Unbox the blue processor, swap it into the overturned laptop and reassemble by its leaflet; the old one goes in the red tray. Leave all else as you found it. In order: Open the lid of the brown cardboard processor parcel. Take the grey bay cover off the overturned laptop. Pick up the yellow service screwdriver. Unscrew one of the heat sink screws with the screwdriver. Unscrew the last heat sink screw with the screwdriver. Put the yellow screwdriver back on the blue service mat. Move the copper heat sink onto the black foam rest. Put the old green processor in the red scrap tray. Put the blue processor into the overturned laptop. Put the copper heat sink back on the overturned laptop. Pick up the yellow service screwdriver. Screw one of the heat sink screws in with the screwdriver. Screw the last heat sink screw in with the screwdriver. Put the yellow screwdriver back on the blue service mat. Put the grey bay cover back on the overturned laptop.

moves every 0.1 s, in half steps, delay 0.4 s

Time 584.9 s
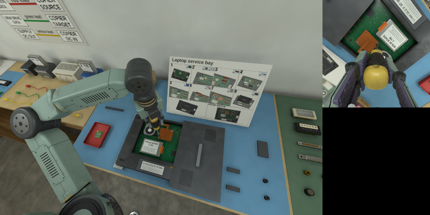C557 R481628317500600501423500436031e395590303

hold
R500498500500500500500
R500500500
R499504498
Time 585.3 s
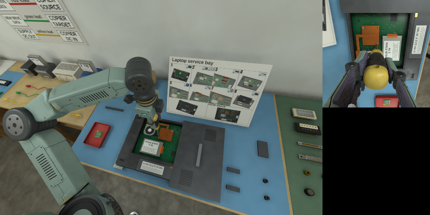C557 R481628318500600500476500403031e395587301

R499510498
R499512498
R500510500500506500500
R501506497500544500500e502532525
R501504497500586500500
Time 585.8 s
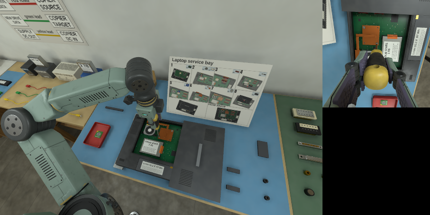C557 R481628318500600500476500403031e395587300

R501504497498608501500
R499504498497612499500
R499504496497610499500e505538521
R499504496497612499500e499512504
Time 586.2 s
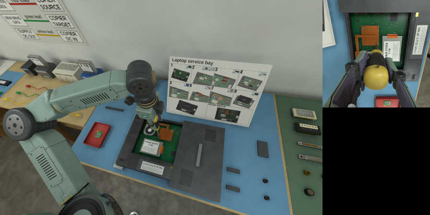C557 R481630317500600501456501410031e395592305

R499504496498612501500e495500498
R497506499498610501500e496506501
R497506499497610499500e497510503
R497506499497612499500e496504499
